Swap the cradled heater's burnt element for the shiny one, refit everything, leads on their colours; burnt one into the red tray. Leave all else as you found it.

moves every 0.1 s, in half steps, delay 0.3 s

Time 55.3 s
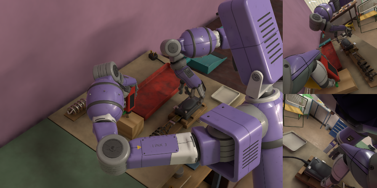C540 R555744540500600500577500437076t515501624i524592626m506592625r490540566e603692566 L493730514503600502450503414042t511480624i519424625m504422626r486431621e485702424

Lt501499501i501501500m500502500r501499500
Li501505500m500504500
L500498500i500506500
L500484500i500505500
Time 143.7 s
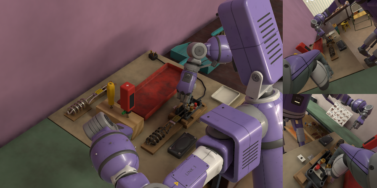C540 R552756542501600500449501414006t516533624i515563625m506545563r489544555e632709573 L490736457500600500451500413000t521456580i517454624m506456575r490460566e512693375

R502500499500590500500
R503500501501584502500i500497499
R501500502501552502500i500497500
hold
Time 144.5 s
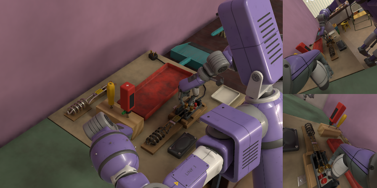C540 R552756542500600500400500497005t515533624i516560625m506545563r489544555e646706574 L490736457500600500451500413000t521456580i517454624m506456575r490460566e512693375

R500500500500498500500i500499500m500499511r501497511
R500500500500496500500t501507498i501495498m500499510r501497509
R500502500500492500500t501512497i502489497m500499504r500498504
R500500500500486500500t500507498i501494498m500500497r500500497
R500500500500476500500t500504499i500496499m500500497r500500497
R500500500500462500500m500500497r500500497
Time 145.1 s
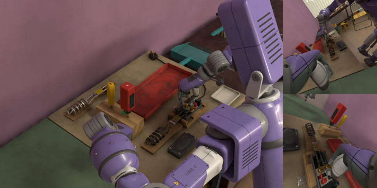C540 R552756542500600500400500495003t515534624i516560624m506544572r490541564e646706573 L490736457500600500451500413000t521456580i517454624m506456575r490460566e512693375

R500500500500440500500m500500497r500501497
R499500498500420500500
R501500497500408500500i501494498m500501498
R501502497500396500500t500505499i501492498m500501498r500501498e436510503
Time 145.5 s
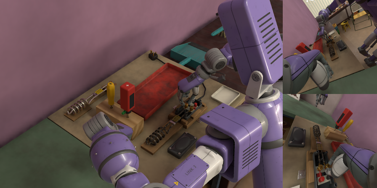C540 R552756543500600500404500472002t515535624i516561625m507544568r490541560e646706574 L490736457500600500451500413000t521456580i517454624m506456575r490460566e512693375

R501500497498392501500t501506498i502490497m500501498
R503500498498390501500t502507498i502489497
R503500498500390500500t502509497i502487496m500500499r500501499e404506488
R503502498502392499500t503510497i502486495m500500499
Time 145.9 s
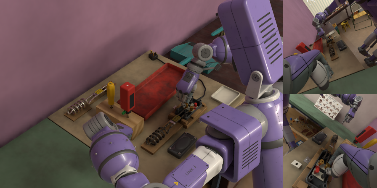C540 R552756543500600500445500417002t514536623i516561625m507545565r490542557e637707574 L490737457500600500451500413000t521456580i517454624m506456575r490460566e512693375

R504500499502418499500e427492485
R504500502502462499500t503512496i502485495
Rt503513496i502486495
R504502502502500499500
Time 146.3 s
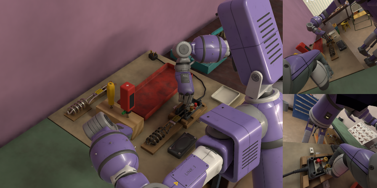C540 R551756542500600499520499402001t514536623i516560625m507545563r490543556e617709571 L490737457500600500451500413000t521456580i517454624m506456575r490460566e512693375

R501500502500500500500
hold
R503500501
hold
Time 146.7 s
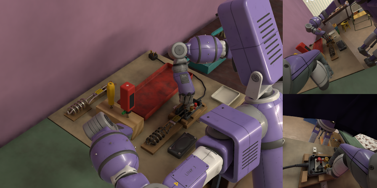C540 R551756542500600499529499404001t513536623i516560625m507545563r490543556e613708570 L490736457500600500451500413000t521456580i517454624m506456575r490460566e512693375

hold
R500500500500500500500
hold
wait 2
R500500500500500500500
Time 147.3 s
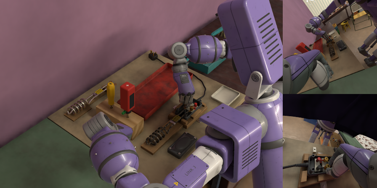C540 R551756542500600498530498405001t514536624i516559625m507545563r490543556e612708570 L490736457500600500451500413000t521456580i517454624m506456575r490460566e512693375

Rt504513496
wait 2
Rt502510497i501491497
Rt501503499i501497499
Rt500499500i500501500
Rt500499500i500501500
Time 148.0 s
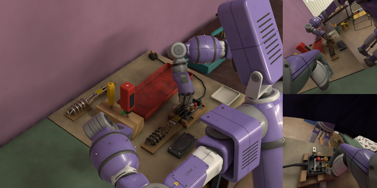C540 R551756541500600498530498405002t515535624i516559625m507545563r490543556e612708570 L490736457500600500451500413000t521456580i517454624m506456575r490460566e512693375

Rt500498500i500502500
Rt500498500i500502500
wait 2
Ri500499500
Rt501499500
R500500500500504500500
R504502502504518499500
R508502504504536499500
R505502504502558499500
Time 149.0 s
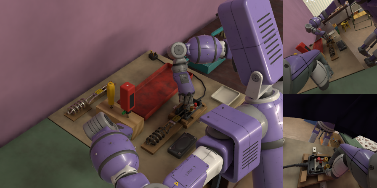C540 R551756542500600498530498405006t515532624i516561625m507545563r490543556e612708570 L490736457500600500451500413000t521456580i517454624m506456575r490460566e512693375

R502502503499580498500e571498514
R501502502500588500500
R501500502500590500500t500499500
R501500502500592500500i500498499
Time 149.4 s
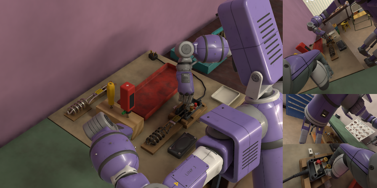C540 R552756542500600500496500400006t515532624i516562625m507545563r490543556e619709572 L490736457500600500451500413000t521456580i517454624m506456575r490460566e512693375

R499500503500594500500t499500500e569480501
R501500502498590501500
R503500501498588501500t501499500i500498499
R503500501500590500500i500497499
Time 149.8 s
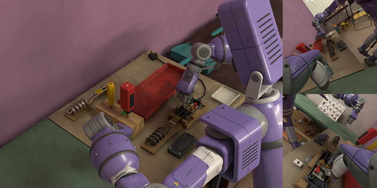C540 R552756542501600501434501425006t515533623i516562625m507545563r490543556e636708574 L490736457500600500451500413000t521456580i517454624m506456575r490460566e512693375

R501500502502584499500
R500500500501556502500
R498500501
R501500502500504500500i500497500
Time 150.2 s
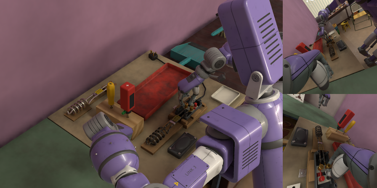C540 R552756542501600499402501480007t515532623i515562624m507545563r490543556e645704574 L490736457500600500451500413000t521456580i517454624m506456575r490460566e512693375

hold
R500500500t499499501i499503501m499499511r500497510
R500500500500498500500t499502501i499504501
R500500500500496500500r500498509
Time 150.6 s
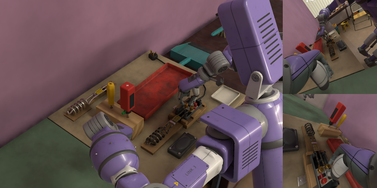C540 R552756543500600500400500497006t515532623i516561624m507545563r490543556e645705574 L490736457500600500451500413000t521456580i517454624m506456575r490460566e512693375

R500502500500492500500t500504500
R500502500500486500500t501505500i500503500
R500502500500476500500m500500501
R499502498500464500500t500502499i500497499
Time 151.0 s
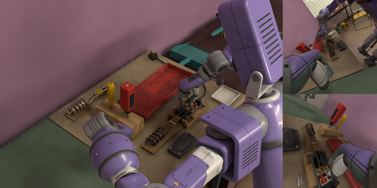C540 R552756542500600500400500495005t515533624i515563625m506544573r490540566e646704574 L490736457500600500451500413000t521456580i517454624m506456575r490460566e512693375

R499502498500446500500t501507497i501491498m500500498r500500498
R497500499500426500500t501513495i502485496m500500497r500500497
R498500501500412500500t501514495i502486496m500500497
R499500498498400501500m500500497r500500497e443512503
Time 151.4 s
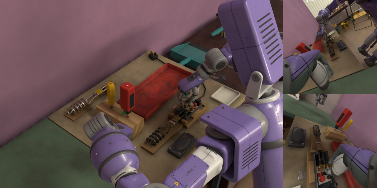C540 R552756542500600500404500474003t515535624i515563625m506544574r490540566e646704574 L490736457500600500451500413000t521456580i517454624m506456575r490460566e512693375

R501500497498392501500m500500497r500500497
R501500497500390500500m500500497
R502500496500390500500i502486495m500500497r500500497e406506490
R502500496500392500500
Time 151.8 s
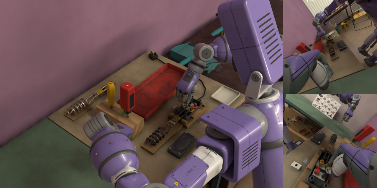C540 R552756543500600500441500419000t514537623i515562625m506544570r490540562e638706574 L490736457500600500451500413000t521456580i517454624m506456575r490460566e512693375

R503500498500410500500t504512496m500500497r500501497
R503500498500454500500
Ri502488496m500500497r500501498
hold
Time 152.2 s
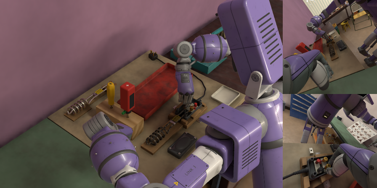C540 R552756542500600499517499401001t513537623i516561625m506544567r490540559e618708572 L490736457500600500451500413000t521456580i517454624m506456575r490460566e512693375

hold
R500500500500500500500m500501498r500501499
hold
hold
